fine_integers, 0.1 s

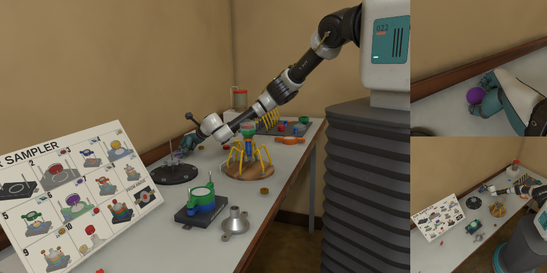R 310 -763 15, 59 -15 -79, -25 -97 0, 32, tips 16 13 124, 15 77 125, 6 44 66, -10 40 58, -21 40 53. Base. Camera 862 423 461, -48 -83 -28, -85 52 -7
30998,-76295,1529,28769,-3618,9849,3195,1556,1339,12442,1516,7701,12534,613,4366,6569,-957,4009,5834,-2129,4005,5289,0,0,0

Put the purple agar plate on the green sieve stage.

31391,-76121,3798,28764,-3608,9868,1701,1608,2746,12224,1661,6233,12310,613,4366,6406,-961,4093,5672,-2111,4065,5204,3,7,0
